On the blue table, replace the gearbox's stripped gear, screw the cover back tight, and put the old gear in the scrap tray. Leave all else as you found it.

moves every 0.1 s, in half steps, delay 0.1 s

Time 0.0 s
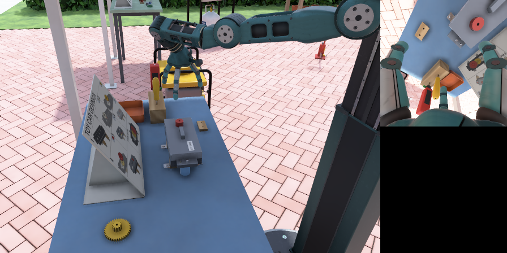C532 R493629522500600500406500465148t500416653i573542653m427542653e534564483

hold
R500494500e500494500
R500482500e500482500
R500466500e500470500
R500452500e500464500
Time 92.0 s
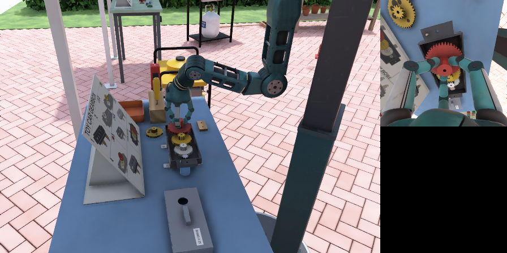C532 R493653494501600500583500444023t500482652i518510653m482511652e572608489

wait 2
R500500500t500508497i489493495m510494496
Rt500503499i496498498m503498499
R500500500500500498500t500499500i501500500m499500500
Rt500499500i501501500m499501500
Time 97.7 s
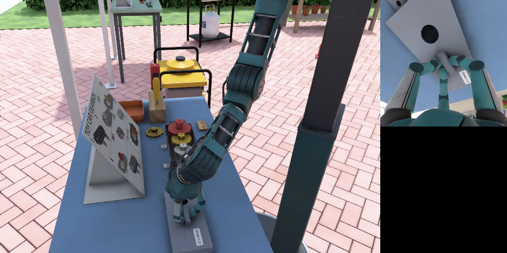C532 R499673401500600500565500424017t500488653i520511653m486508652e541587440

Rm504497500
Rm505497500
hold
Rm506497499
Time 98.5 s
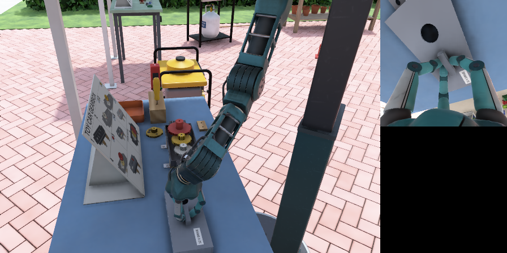C532 R499673401500600500565500424010t500490650i519511652m493504652e540587440

Rt500515491i472484482m525486480
Rt500511493i475485484m521488483
Ri475485485
R500498500
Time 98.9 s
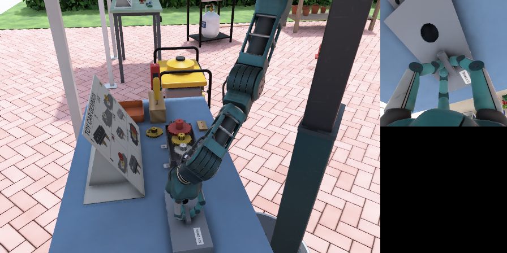C532 R499673401500600500565500424007t500493649i518511652m494503651e540587440

R500494500
R500488500
R500482502
R500476500
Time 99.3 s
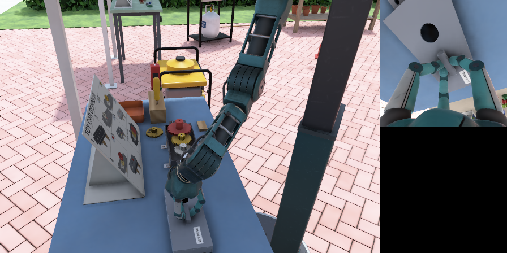C532 R499671401500600500565500424007t500493649i519511652m494503651e541588441

R500476500
R502484500t500514491i471484481m525487480
Rt500516490i468482478m527485477
Rt500518488i466481475m530484473
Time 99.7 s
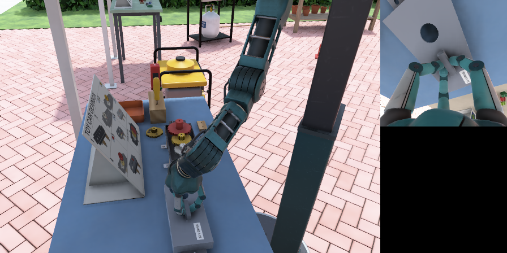C532 R499668401500600500565500424007t500493649i518511652m494503651e542590443

Rm530484473
Rm530484473
Ri466481475m530484473
hold
Ri466481475m530484474
Ri466481475m530484474
Ri466481475m530484474
R500484500500496500500i466481475m530484474
R500456502500490500500i466481475m530484474
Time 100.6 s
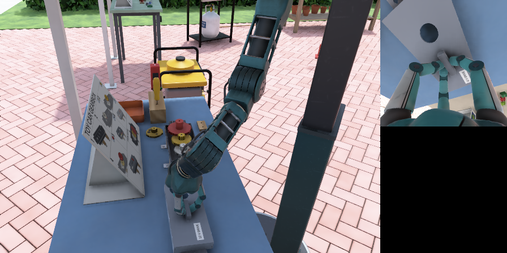C532 R499668401500600500565500424006t500493649i518511652m494503651e542590443

R500428506500486500500t500517489i466481475m530485474
R499408512500484500500i466481475m530485474
R499400526500484500500i466481475m530485474
R497406544500486500500i466481475m530485474
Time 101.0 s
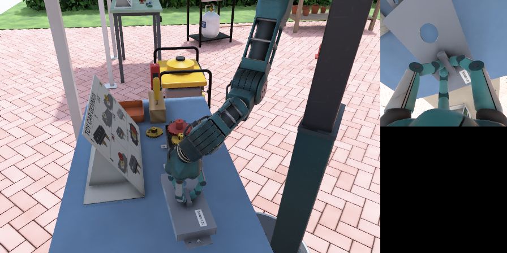C532 R499653402500600500572500430006t500493649i518511652m494503651e545594448

R494424566502490500500i466481475m530485474
R493452588i465481475m530485474
R494472602500500498500i465481475m530485474
R492482608500504498500t500518487i467481476m529483473
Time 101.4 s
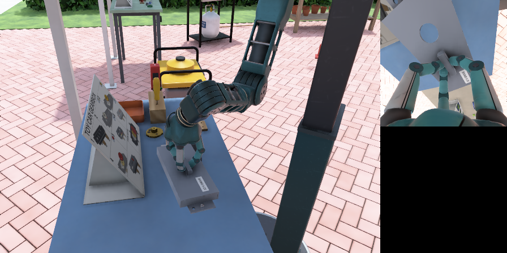C532 R498637416499600500577500436006t500493649i518511652m494503651e547599457

R492486608502506500500
R492490606502508500500
R492494606502510500500
R492496606502510500500
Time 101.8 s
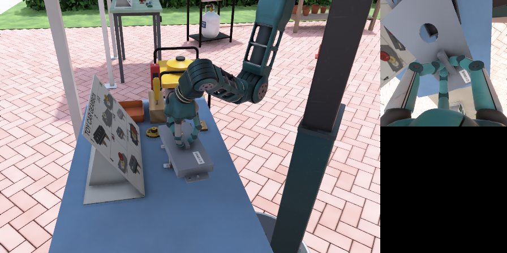C532 R497634440500600499574499433006t500494648i518511652m494503651e551604471

R492496606500512500500
R492496606500516500500
R492508600502514500500
R493532588502510500500
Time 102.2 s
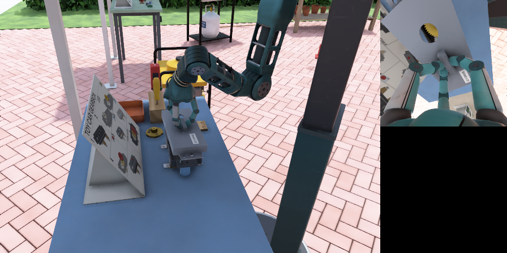C532 R495633463500600499567499426006t500494648i518511652m494503651e556607481

R495548560502506502500
R499552526
R500538504
R500518498
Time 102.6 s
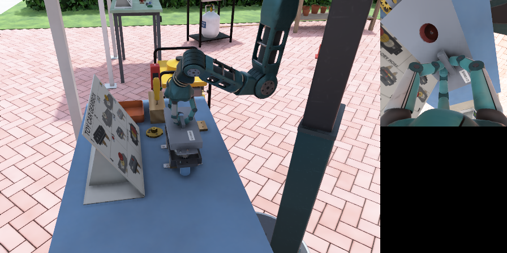C532 R494642477500600499564499423006t500494648i518511652m494503651e563608486

R500506498
hold
hold
hold
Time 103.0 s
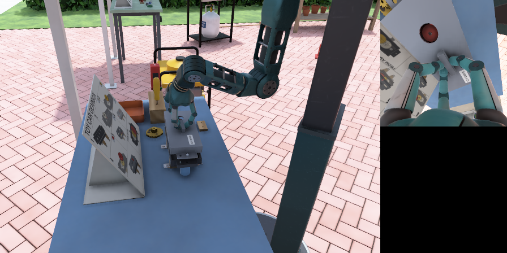C532 R494645477500600500564500423006t500494648i518511652m494503651e564608487

hold
hold
R498502500498502498500
R498504500496502494500
R498506500496500494500
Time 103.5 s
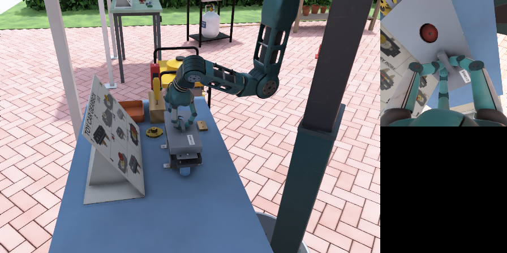C532 R494645477500600499563499423006t500494648i518511652m494503651e563608487

R498506500496500494500
R498512500
R500516500
R502516500
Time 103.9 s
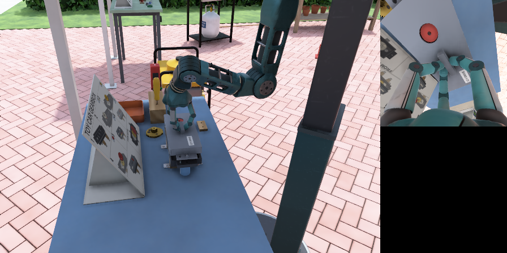C532 R493647477505600497563495422006t500494648i518511652m494503651e561608486

R502512500
R500508500
R500504500
R500502500
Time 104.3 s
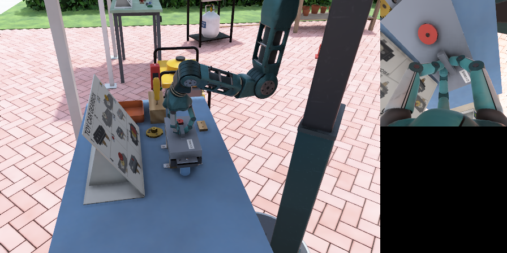C532 R494650477505600497563495422006t500494648i518511652m494503651e562608486

R500502500t500518488
R500502500
R500504500
R500504500
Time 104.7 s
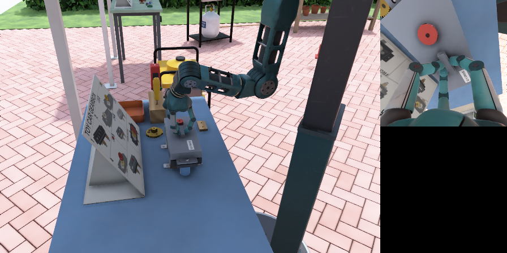C532 R494651477505600497563495422006t500494648i518511652m495503651e563608486

R500504500
hold
hold
hold
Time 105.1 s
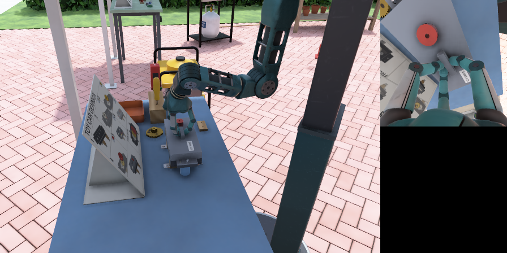C532 R494652477505600497563495422006t500494648i518511652m495503651e563608487

hold
hold
hold
hold
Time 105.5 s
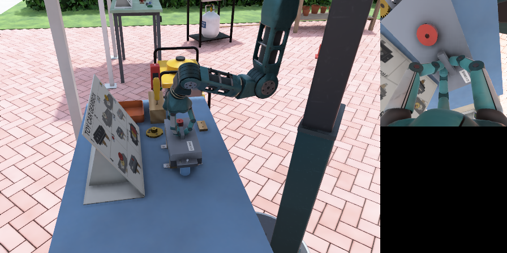C532 R494652477505600497563495422006t500494648i518511652m495503651e563608487

R500500500t500515490i469482479m526485477
Rt500502497i482489490m511494490
Rt500487502i497498498m491505499
Rt500482504i503502501m484509502
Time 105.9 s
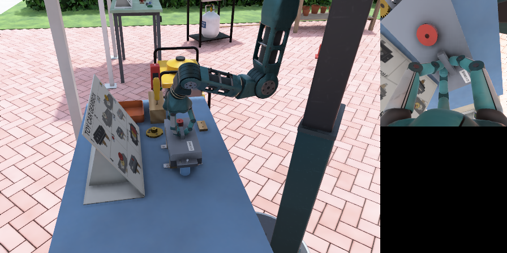C532 R494652477505600497563495422008t500492648i519511652m494504651e563608487

Rt500481505m483510503
Rt500490503i503502501m486508503
Ri502501500m495503501
Rt500496501i500500499m500500499
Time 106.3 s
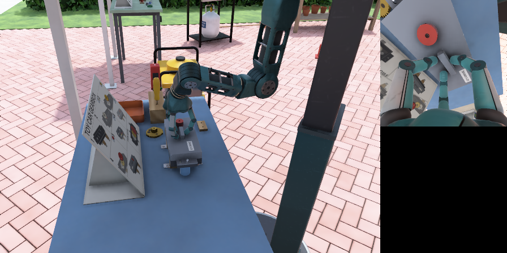C532 R494652477504600497563495422033t500476652i521512653m478513653e563608486

Rm502499499
Rt500496501m502499500
hold
Rt500501500i497498499m503499499
Rt500505499i493496498m507496497
R500492502t500503499i495497498m504498498
R500470502t500493500i505503500m494503500
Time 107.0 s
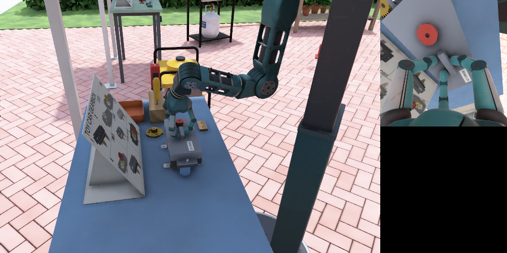C532 R494652477504600497563495422030t500476652i520512652m481511651e563608486

R495448514500504500500t500481501i515509501m482510502
R488432537500510500500t500479501i518511501m480511502
R480436561500516500500
R475452583502520500500t500494500
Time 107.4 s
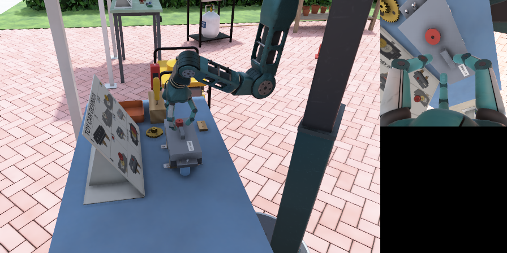C532 R492641481504600497560495420057t500462652i531518652m469518652e560607486

R471464594504524500500
R470470596502524500500
R473470595502522500500
R471468594504520500500
